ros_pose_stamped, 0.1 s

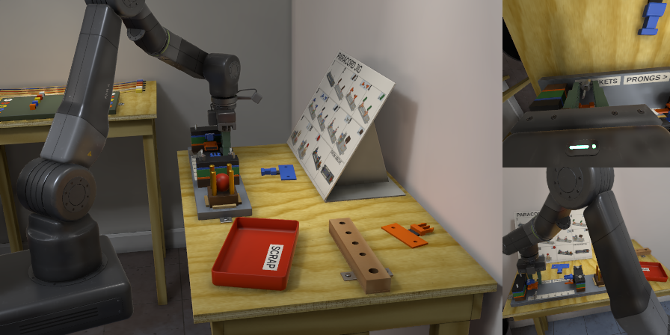R 523 237 853, 0 -1 -100, -26 -97 1, 24. Base. Camera -15 -1214 1395, 36 86 -36, 92 -40 -2
pose: {position: {x: 0.5228, y: 0.2374, z: 0.8531}, orientation: {x: 0.992, y: -0.130, z: -0.002, w: 0.003}}
gripper: {position: 0.0241}
base: {forward: 0.0000, left: 0.0000, turn_left: 0.000}

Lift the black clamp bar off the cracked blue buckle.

pose: {position: {x: 0.5229, y: 0.2373, z: 0.8572}, orientation: {x: 0.992, y: -0.130, z: -0.002, w: 0.003}}
gripper: {position: 0.0291}
